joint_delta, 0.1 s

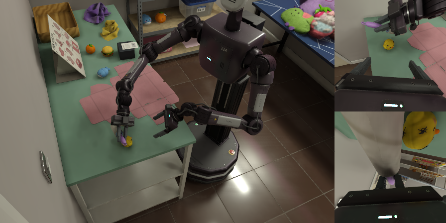R joints 52 31 -56 66 -33 1 23, 722 -74 901, 60 64 -48, -80 45 -40, 21. L joints 21 22 -32 108 -46 -49 -127, 546 -14 917, 59 -49 -64, -65 -76 0, 110. Torso joints 720. Base. Camera 1131 624 2015, -48 -46 -75, -73 69 4

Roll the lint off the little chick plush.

R455478513509572446523480 L500500500501500500500500 B500500500
